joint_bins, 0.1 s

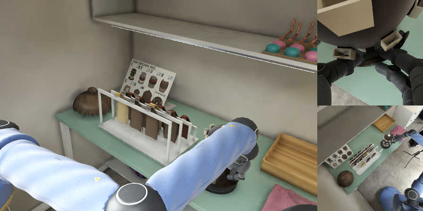R joints 72 122 -76 90 -60 26 168, 327 -1014 136, 52 4 -85, -14 -98 -13, 27, tips 0 -26 176, 15 26 179, -15 21 177. Torso joints 508. Base. Camera -482 -799 850, 88 9 -47, 12 -99 5

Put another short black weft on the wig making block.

128 128 128 128 128 128 128 54 128 128 128 128 128 128 128 130 128 128 128 128 128
